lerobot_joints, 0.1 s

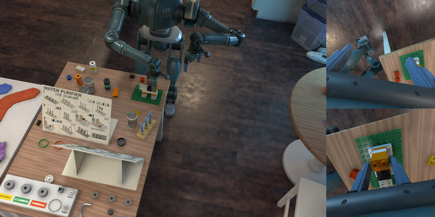R joints 82 2 -95 76 -96 82 -14, 453 66 99, 0 1 -100, 100 -1 0, 41. L joints 72 68 -57 127 95 -107 -66, 347 277 241, 0 0 -100, 83 -56 0, 110. Torso joints 376. Base. Camera 1658 308 1567, -58 -9 -81, -20 98 4
{"right_j1.pos": 82.1, "right_j2.pos": 1.8, "right_j3.pos": -95.2, "right_j4.pos": 76.2, "right_j5.pos": -96.4, "right_j6.pos": 82.3, "right_j7.pos": -14.1, "right_grip.pos": 37, "left_j1.pos": 71.9, "left_j2.pos": 67.7, "left_j3.pos": -56.9, "left_j4.pos": 127.2, "left_j5.pos": 94.6, "left_j6.pos": -107.3, "left_j7.pos": -66.2, "left_grip.pos": 100, "t1.pos": 375.9, "forward.pos": 0.0, "left.pos": 0.0, "turn_left.pos": 0.0}

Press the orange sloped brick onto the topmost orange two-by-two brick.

{"right_j1.pos": 82.3, "right_j2.pos": 1.8, "right_j3.pos": -95.0, "right_j4.pos": 76.2, "right_j5.pos": -96.4, "right_j6.pos": 82.3, "right_j7.pos": -14.3, "right_grip.pos": 38, "left_j1.pos": 72.0, "left_j2.pos": 67.7, "left_j3.pos": -56.9, "left_j4.pos": 127.1, "left_j5.pos": 94.6, "left_j6.pos": -107.3, "left_j7.pos": -66.2, "left_grip.pos": 100, "t1.pos": 376.1, "forward.pos": 0.0, "left.pos": -0.1, "turn_left.pos": 0.0}
